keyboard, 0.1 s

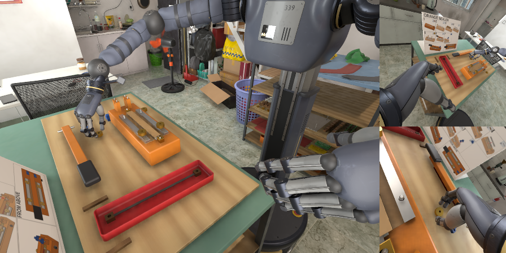R -350 406 620, 0 100 0, -30 0 -95, 32, tips 14 23 124, 24 70 125, 6 70 125, -10 40 66, -21 39 60. L 148 186 213, -19 57 80, 92 -18 34, 96, tips 15 12 123, 21 -106 124, 4 -106 125, -13 -107 122, -28 -104 102. Base. Camera 441, -2 54 84, 100 3 0

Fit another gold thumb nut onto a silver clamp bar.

R> f2
